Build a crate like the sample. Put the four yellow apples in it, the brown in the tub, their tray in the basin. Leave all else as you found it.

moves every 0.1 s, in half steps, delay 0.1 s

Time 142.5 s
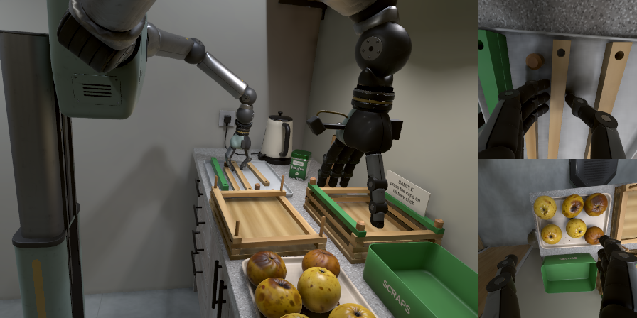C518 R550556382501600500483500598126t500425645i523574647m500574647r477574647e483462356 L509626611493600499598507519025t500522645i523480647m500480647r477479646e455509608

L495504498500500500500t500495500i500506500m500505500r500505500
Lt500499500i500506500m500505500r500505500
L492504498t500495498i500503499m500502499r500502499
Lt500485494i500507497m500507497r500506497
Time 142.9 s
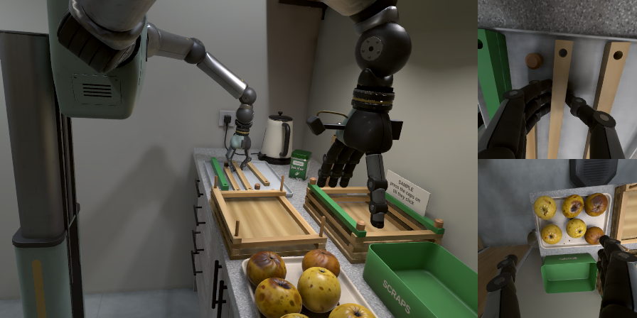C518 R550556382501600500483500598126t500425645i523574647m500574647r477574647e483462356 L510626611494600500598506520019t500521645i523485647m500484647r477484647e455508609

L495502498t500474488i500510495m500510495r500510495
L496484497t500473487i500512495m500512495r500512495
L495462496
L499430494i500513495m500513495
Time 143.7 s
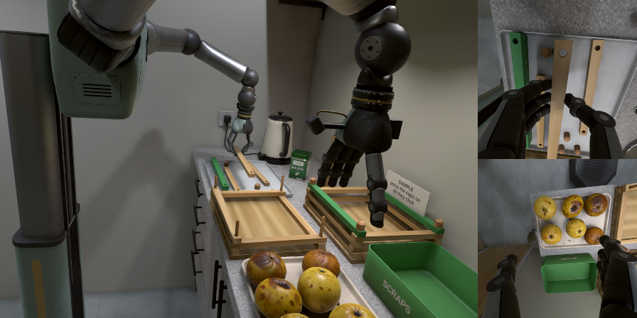C518 R550556382501600500483500599126t500425645i523574647m500574647r477574647e483462356 L510605607494600499598506520016t500518644i523485646m500485646r477484646e449500612

L530450422498498501500
L536472409
L536490404
L537496402
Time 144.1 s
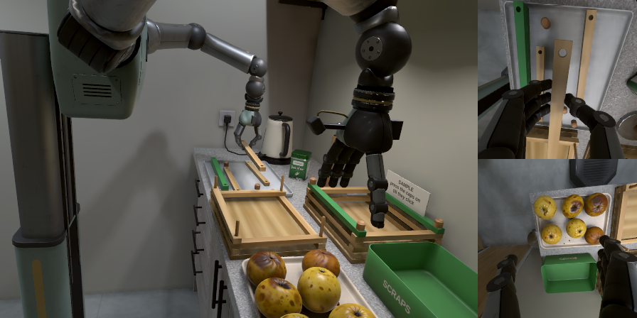C518 R550556382501600500483500599126t500425645i523574647m500574647r477574647e483462356 L518596590493600499598507521016t500518644i523485646m500485646r477484646e455495608

L537498402498498501500
L536500404
L538498403e563500449
L538498403497500499500e562496443
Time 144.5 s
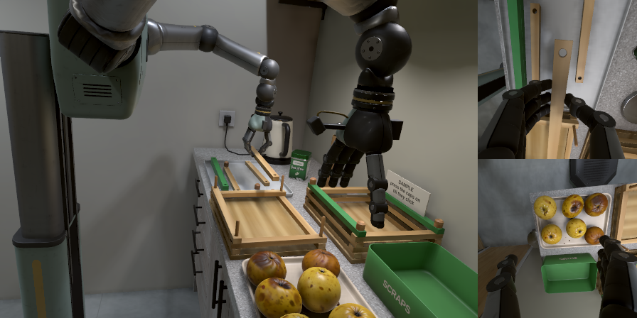C518 R550556382501600500483500598126t500425645i523574647m500574647r477574647e483462356 L526596569493600499597508522016t500518644i523485646m500485646r477484646e468496600

L537498402e561486436
L535498403497498499500e559492430
L538496403e555500430
L537498406
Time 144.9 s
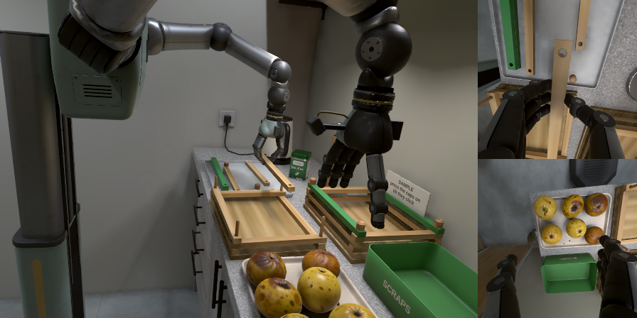C518 R550556382501600500483500598126t500425645i523574647m500574647r477574647e482462356 L535596547493600497597508522016t500518644i523485646m500485646r477484646e481494586

L536502404
L533504411
L532506418
L526510435
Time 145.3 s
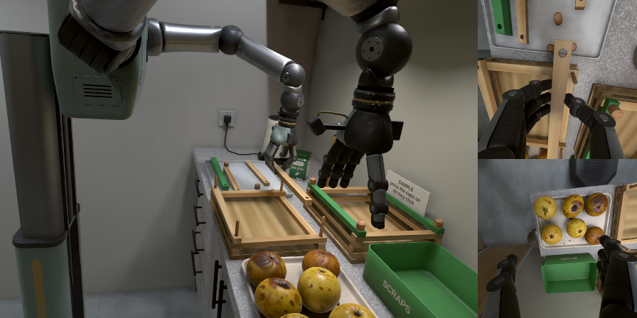C518 R550556382501600500483500598126t500425645i523574647m500574647r477574647e482462356 L543596527493600497597508522016t500518644i523485646m500485646r477484646e491496570

L517514449
L510512469499498498500
L504508486
hold
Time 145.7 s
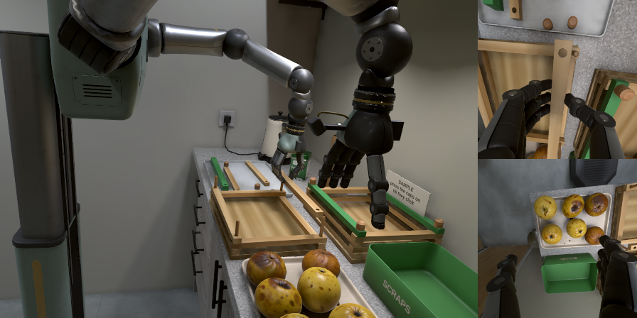C518 R550556382501600500483500599126t500425645i523574647m500574647r477574647e482462356 L547599517493600497597508523016t500518644i523485646m500485646r477484646e496499559

hold
L497498502
hold
hold
hold
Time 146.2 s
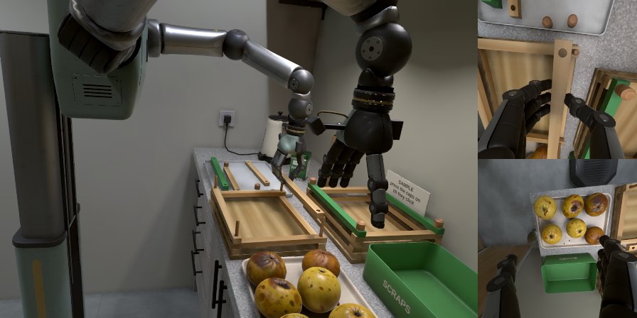C518 R550556382501600500483500598126t500425645i523574647m500574647r477574647e482462356 L548600517493600497597507523016t500518644i523485646m500485646r477484646e496499558

hold
L496498505
hold
hold
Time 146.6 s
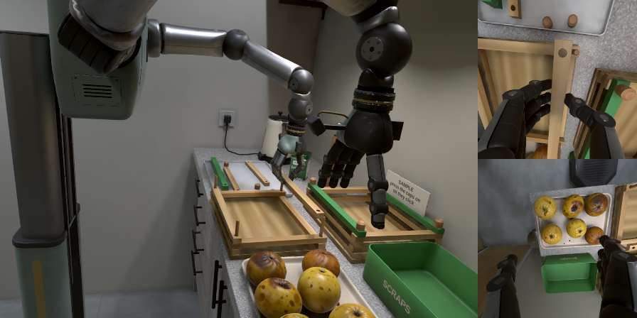C518 R550556382501600500483500599126t500425645i523574647m500574647r477574647e482462356 L548600517493600497597507523016t500518644i523485646m500485646r477484646e496499558

hold
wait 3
L505494504
L515492506
L518494508
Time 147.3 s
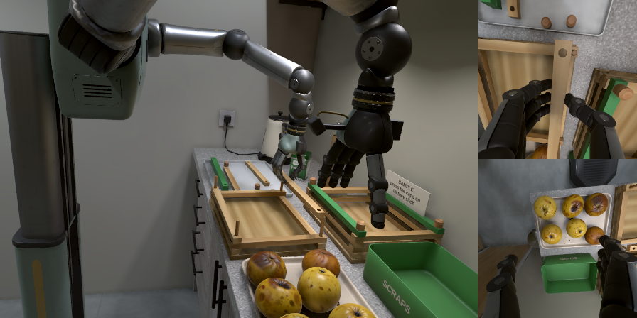C518 R550556382501600500483500599126t500425645i523574647m500574647r477574647e482462356 L549599517493600497597507523016t500518644i523485646m500485646r477484646e496499558

L517498506
L509500504
L502504503
L497506504t500476489i500514494
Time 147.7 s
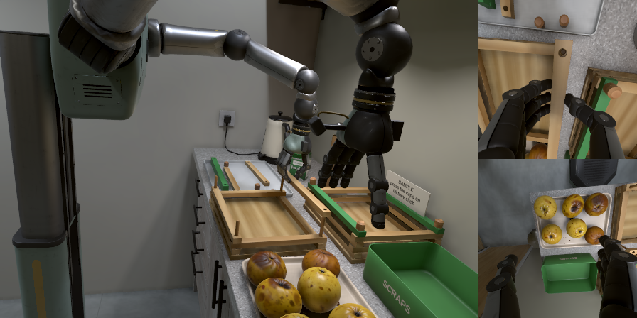C518 R550556382501600500483500598126t500425645i523574647m500574647r477574647e482462356 L552599518493600497597507523016t500518644i523485646m500485646r477484646e497499555

L497506502
L497508502
L498508501
L498504501
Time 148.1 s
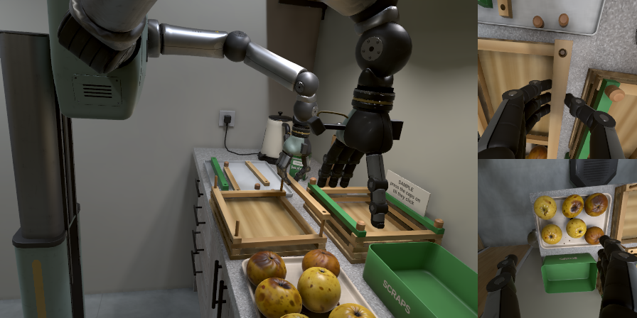C518 R550556382501600500483500598126t500425645i523574647m500574647r477574647e482462356 L552601518493600497597507523016t500518644i523485646m500485646r477484646e497501555

L496500500
hold
hold
hold
L497502502
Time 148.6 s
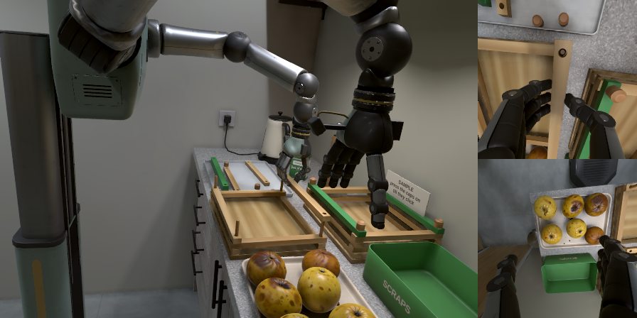C518 R550556382501600500483500598126t500425645i523574647m500574647r477574647e482462356 L552602518493600497597507523016t500518644i523485646m500485646r477484646e497501554

L497506502499500498500
L497520502
L497534502
L497544502
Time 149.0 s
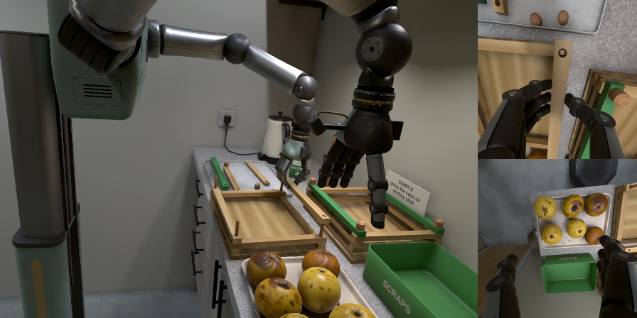C518 R550556382501600500483500598126t500425645i523574647m500574647r477574647e482462356 L552604518494600497597507523016t500518644i523485646m500485646r477484646e497503555

L497546502
L497536502
L497524502
L498510501
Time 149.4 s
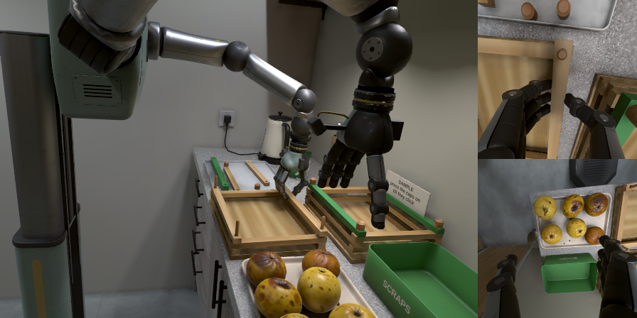C518 R550556382501600500483500598126t500425645i523574647m500574647r477574647e482462356 L552614518494600497597507523016t500518644i523485646m500485646r477484646e497509552

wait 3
L497498502t500482492i500510496m500510496r500510496
Lt500494498i500504499m500504499r500503499
Lt500501500i500499500m500499500r500499500
hold
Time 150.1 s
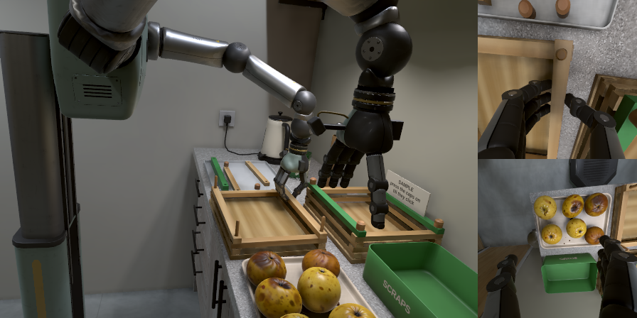C518 R550556382501600500483500598126t500425645i523574647m500574647r477574647e482462356 L552615518494600497597507523018t500520645i523484646m500484646r477484646e497510552

L497498502i500499500m500499500r500499500
L497494502t500501500i500499500m500499500r500499500
L497474502t500502500i500497500m500497500r500497500
L495450503502500499500t500507500i500492500m500492500r500493500
L493426513t500507500m500493500
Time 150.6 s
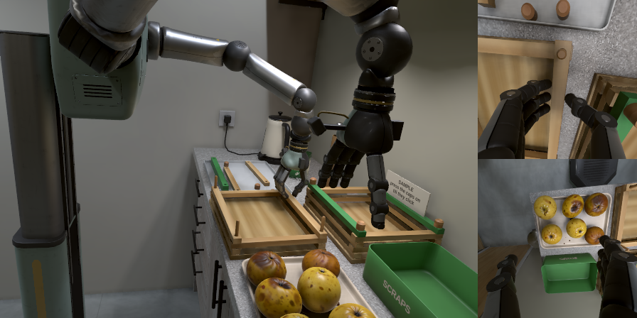C518 R550556382501600500483500598126t500425645i523574647m500574647r477574647e482462356 L552612518494600497597506523023t500522645i523482647m500481647r477481646e497508553

L489412529t500505500e493442532
L483424555t500502500e484444550
L475450583500498500500
L472478598
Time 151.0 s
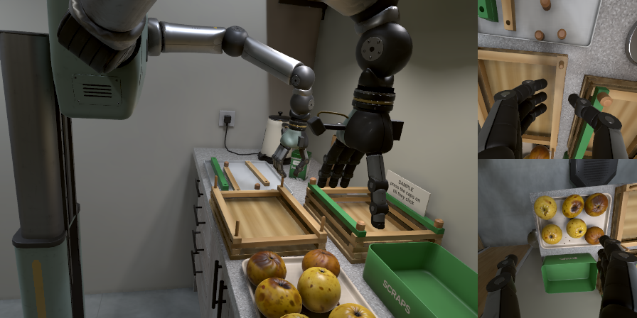C518 R550556382501600500483500598126t500425645i523574647m500574647r477574647e482462356 L551597524495600498597506523034t500527645i523475647m500475647r477476646e495497561

L472494601
L472500602501498502500
L472500602
L472500602
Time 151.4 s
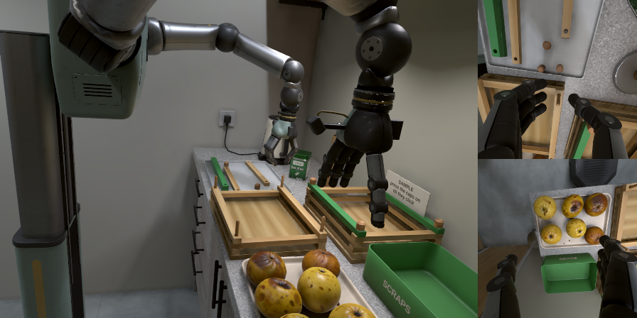C518 R550556382501600500483500598126t500425645i523574647m500574647r477574647e483462356 L545594546495600498597506525034t500527645i523475647m500475647r477475646e487494577

L472500601
L472502601500498500500
L472502601
L472502602e471494530
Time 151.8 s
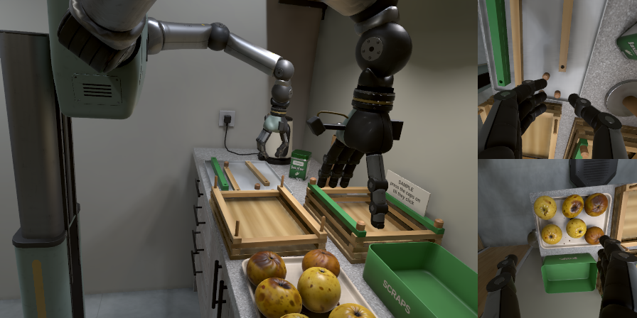C518 R550556382501600500483500599126t500425645i523574647m500574647r477574647e482462356 L539595570494600498596506526034t500527645i523475647m500475647r477475646e478494589

L473504600503498501500
L473510600
L473522595
L475544587
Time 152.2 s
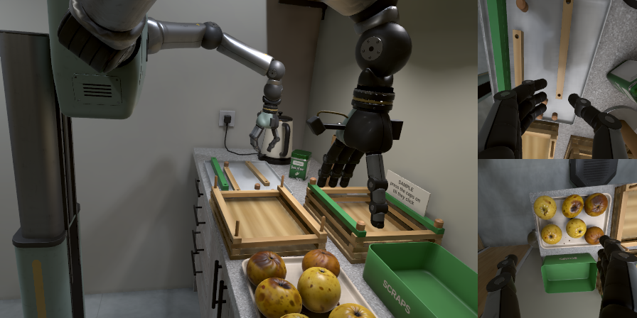C518 R550556382501600500483500598126t500425645i523574647m500574647r477574647e483462356 L533597592494600498596506527034t500527645i523475647m500475647r477475646e471493597

L479560578
L482566565502498499500e501552502
L482566558
L484560545
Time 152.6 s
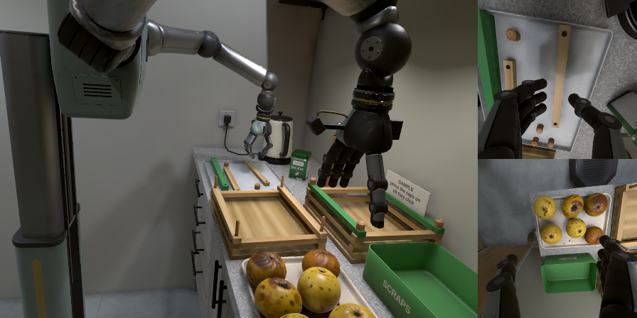C518 R550556382501600500483500598126t500425645i523574647m500574647r477574647e483462356 L530608607494600499596506527034t500527645i523475647m500475647r477475646e469501599

L488550532
L493536520
L496520509500500500500
hold
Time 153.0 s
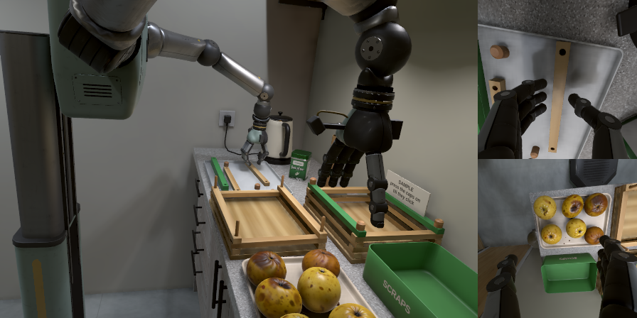C518 R550556382501600500483500598126t500425645i523574647m500574647r477574647e482462356 L528619615494600499596506527034t500527645i523475647m500475647r477475646e470509598

L497500499
hold
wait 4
L496498497
hold
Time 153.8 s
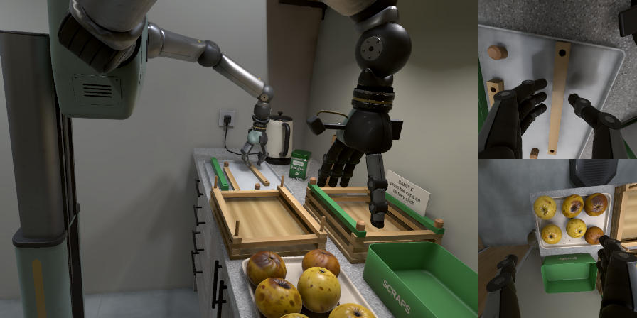C518 R550556382501600500483500598126t500425645i523574647m500574647r477574647e482462356 L528621616494600499596506527034t500527645i523475647m500475647r477475646e470510598

L497498499
hold
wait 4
L497510499t500497500i500504500m500504500r500503500
L496520497500502500500t500495500i500505500m500505500r500505500
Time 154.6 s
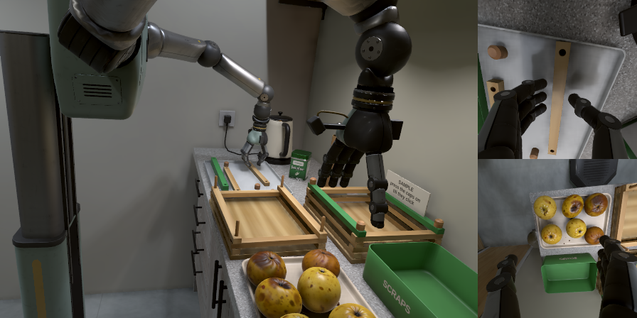C518 R550556382501600500483500598126t500425645i523574647m500574647r477574647e482462356 L528621616494600499596506528034t500527645i523475647m500475647r477475646e470510598

L496524497i500505500m500505500
L500518500t500496500i500505500m500505500r500505500
L497510499t500496500i500505500m500505500r500505500
L497502499t500496500i500505500m500505500
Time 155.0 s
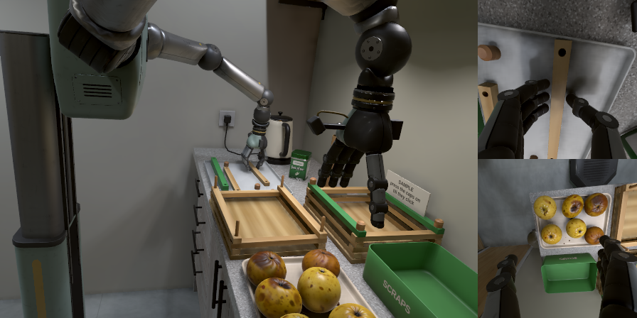C518 R550556382501600500483500598126t500425645i523574647m500574647r477574647e482462356 L528625615493600499596507527026t500523645i523479647m500480647r477480646e471513596

Lt500496500i500505500m500505500r500505500
Lt500498500i500505500m500505500r500505500
Lt500499500i500501500m500501500r500501500
Lt500490496i500504498m500505498r500504498
Lt500480492i500509496m500509496r500508496
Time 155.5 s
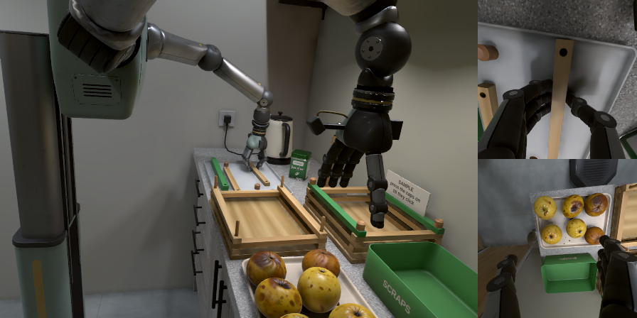C518 R550556382501600500483500599126t500425645i523574647m500574647r477574647e483462356 L528626615494600499596506527019t500521645i523484647m500484647r477484647e471513596

L497498499t500473487i500513494m500514494r500513494
L496480497r500512495
L497456495t500475488i500513495
L498428492r500512495
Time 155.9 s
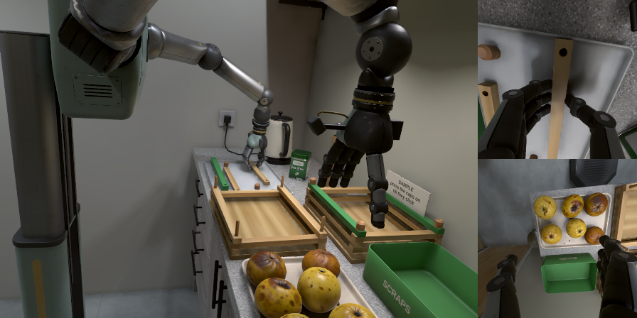C518 R550556382501600500483500598126t500425645i523574647m500574647r477574647e483462356 L528623615494600499596507527016t500519644i523485646m500485646r477485646e471512596

L499408489500502500500
L500408484500512500500
L498422476500524500500
L498438467498532501500
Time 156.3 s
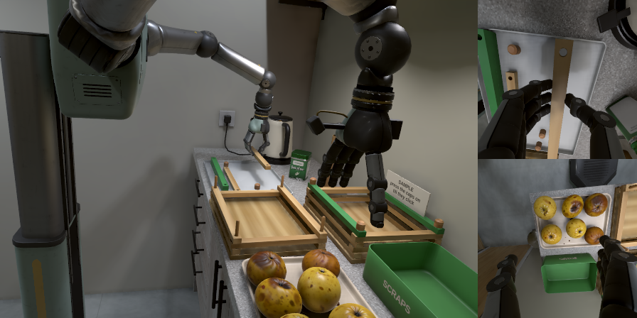C518 R550556382501600500483500599126t500425645i523574647m500574647r477574647e482462356 L528605612494600500598506520016t500519644i523485646m500485646r477485646e467501601

L501450456498536501500
L501464444500536500500
L500476438500536500500
L501486436498536501500
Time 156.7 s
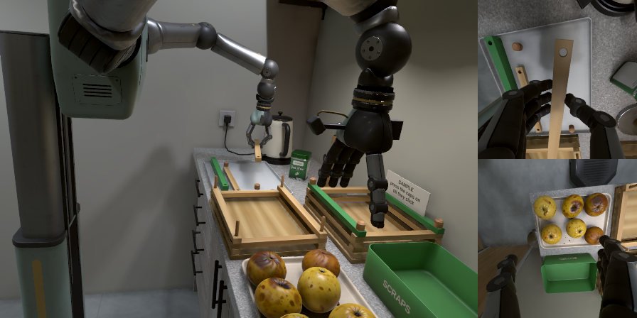C518 R550556382501600500483500598126t500425645i523574647m500574647r477574647e483462356 L528596602494600501600506494016t500519644i523485646m500485646r477485646e465493602

L501494433498538501500
L500498431498538501500e523488480
L501498433500536500500e526486476
L500498434500536500500
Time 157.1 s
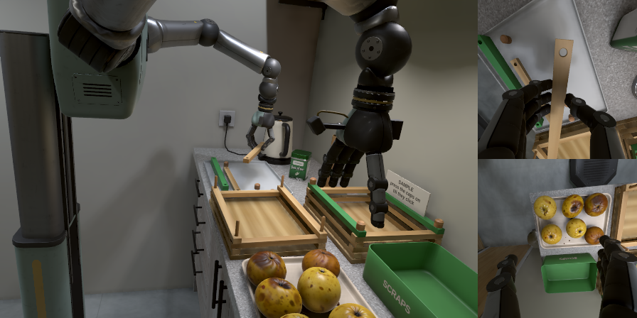C518 R550556382501600500483500598126t500425645i523574647m500574647r477574647e483462356 L529595587494600503594507466016t500519644i523485646m500485646r477485646e468491599

L500498434498536501500
L501496433497536499500
L501498436500536500500
L501500436500536500500
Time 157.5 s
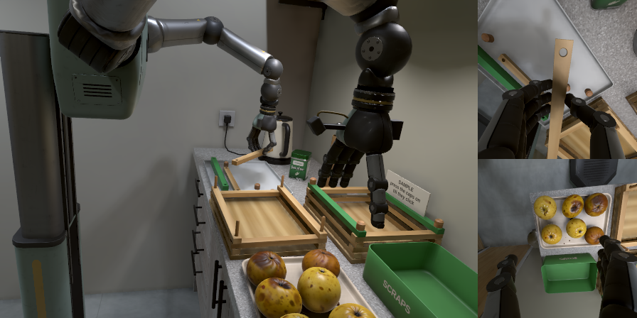C518 R550556382501600500483500598126t500425645i523574647m500574647r477574647e483462356 L530595573495600504581507442016t500519644i523485646m500485646r477485646e472489595

L501498433500538500500
L500498434498536501500
L500498434498536501500
L500500434500536500500
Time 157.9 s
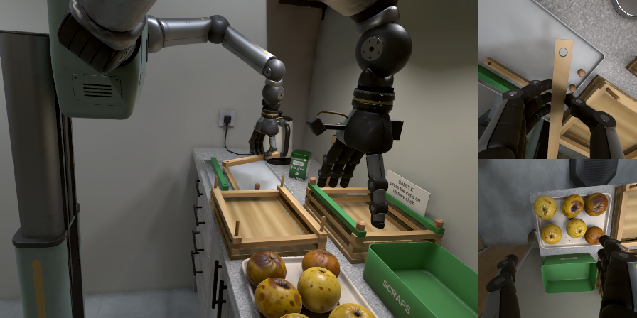C518 R550556382501600500483500598126t500425645i523574647m500574647r477574647e483462356 L531595558495600506562507422016t500519644i523485646m500485646r477485646e478487589

L500498434499538498500
L499500432497536499500e528492459
L501502433498534501500
L501504433500528500500
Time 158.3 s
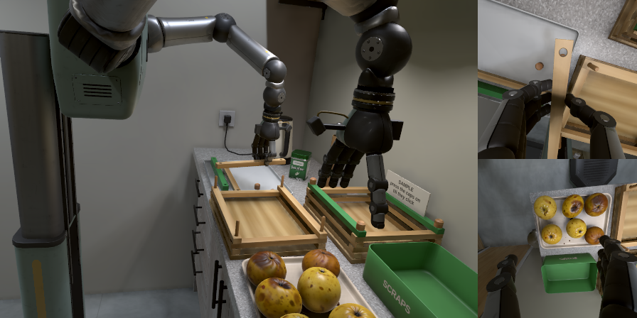C518 R550556382501600500483500598126t500425645i523574647m500574647r477574647e483462356 L532595543497600506538507408016t500519644i523485646m500485646r477485646e483486581

L501506433500522500500
L499510441500516500500
L499512453499510498500
L500512470
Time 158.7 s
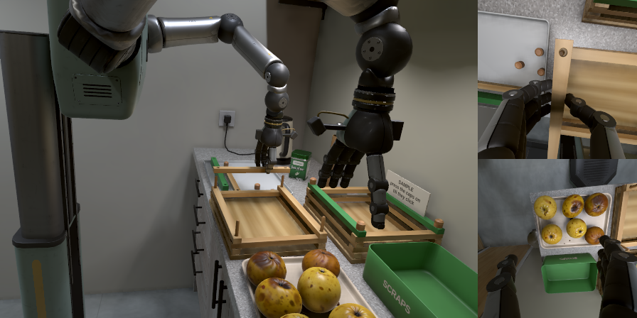C518 R550556382501600500483500598126t500425645i523574647m500574647r477574647e483462356 L532597529498600507524508403016t500519644i523485646m500485646r477485646e489486571

L498508485
L497502495
hold
hold
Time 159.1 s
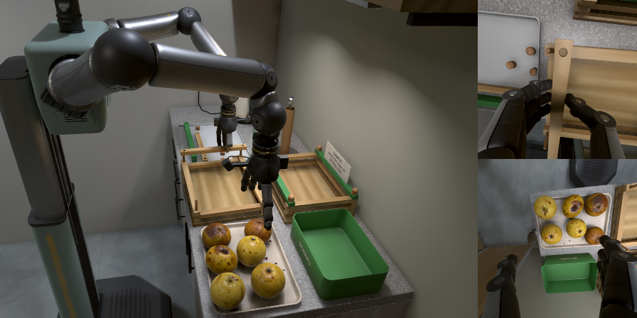C532 R521641425501600500479500598126t500425645i523574647m500574647r477574647e455547396 L498684568498600507526507404016t500519644i523485646m500485646r477485646e455573609

hold
hold
L497498504
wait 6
L493498513
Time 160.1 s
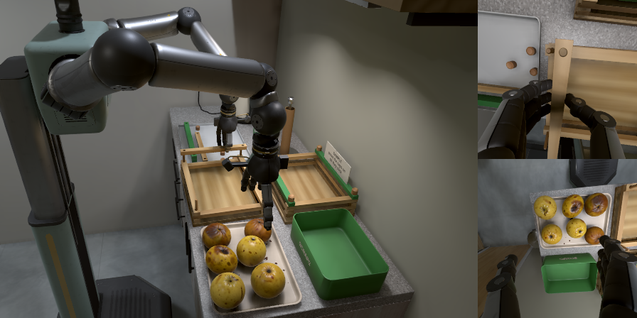C532 R521641425501600500479500598126t500425645i523574647m500574647r477574647e455547396 L498684568498600507526507404016t500519644i523485646m500485646r477485646e455573609

L491498522
L490498525502498499500
L491498522
L495500516
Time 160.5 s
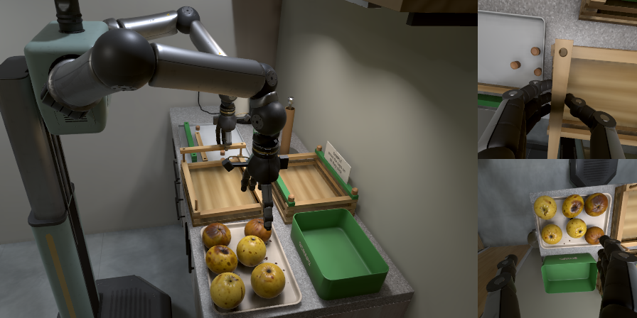C532 R521641424501600500479500598126t500425645i523574647m500574647r477574647e455547396 L498684571498600507527507404016t500519644i523485646m500485646r477485646e454573611

L495502507
L496506502
L496508502
L496508502
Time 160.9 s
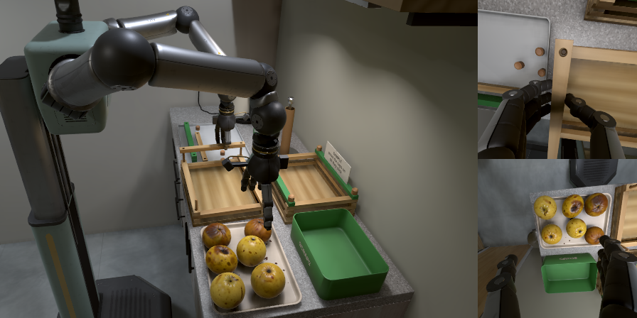C532 R521641425501600500479500598126t500425645i523574647m500574647r477574647e455547396 L497685573499600508527508404016t500519644i523485646m500485646r477485646e453573612

L496508502t500476489m500514494
hold
L496502502
hold
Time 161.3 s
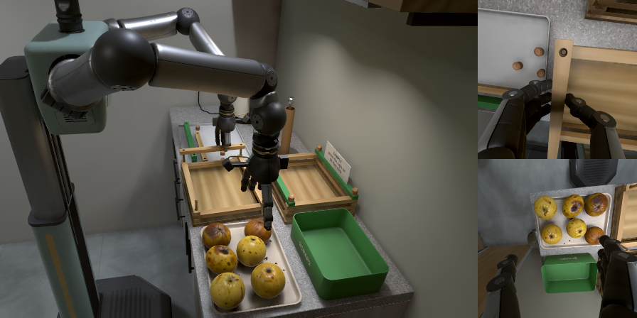C532 R521641425501600500479500598126t500425645i523574647m500574647r477574647e455547396 L497686573499600508527508404016t500519644i523485646m500485646r477485646e454574612

hold
L498498501
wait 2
L496500502
L496506502498500501500
L496516502
